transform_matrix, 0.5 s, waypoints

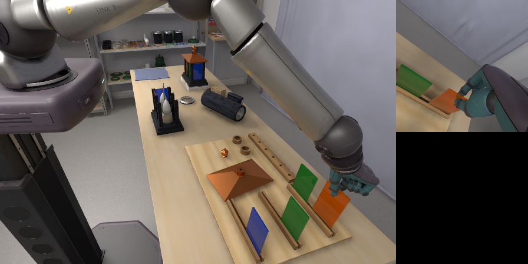R 751 -145 144, 0 0 -100, 97 24 0, 0, tips 15 41 124, 16 55 126, 6 44 67, -10 40 59, -21 40 53. Base. Camera 367 -487 578, 7 82 -56, 100 -8 1
matrix: -0.237 0.971 0.002 0.751 0.971 0.237 0.003 -0.145 0.003 0.003 -1.000 0.144; gripper: 0.000; thumb: 0.015 0.041 0.124; index: 0.016 0.055 0.126; middle: 0.006 0.044 0.067; ring: -0.010 0.040 0.059; little: -0.021 0.040 0.053
base: 0.000 0.000 0.000

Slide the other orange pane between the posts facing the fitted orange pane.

matrix: -0.237 0.972 0.002 0.731 0.972 0.237 0.004 -0.115 0.003 0.003 -1.000 0.267; thumb: 0.016 0.048 0.122; index: 0.017 0.047 0.124; middle: 0.006 0.045 0.064; ring: -0.010 0.042 0.058; little: -0.021 0.041 0.052
